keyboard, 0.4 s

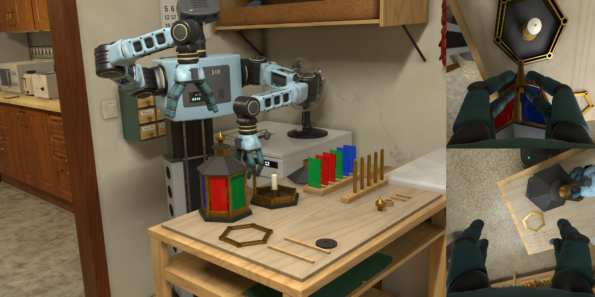R -104 243 1480, 0 100 0, 91 0 42, 112, tips 19 -66 131, 19 66 131, -19 66 131, -19 -66 131. L 62 491 1651, 1 100 0, 54 0 -84, 18, tips 19 17 131, 19 -17 131, -19 -17 131, -19 17 131. Base. Camera 616, -1 24 97, 100 6 0

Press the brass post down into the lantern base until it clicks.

L> d6 f35 w4 x1
